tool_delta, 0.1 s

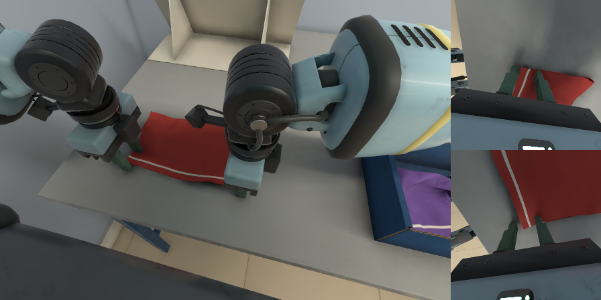R 34 349 172, 0 100 1, 24 -1 97, 35. L -190 349 228, 1 100 1, 23 -1 97, 34. Base. Head 14 55. Camera 363, 0 82 57, 100 0 0

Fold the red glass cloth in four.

R500503503501500500495 L500503504501501500496 B500500500
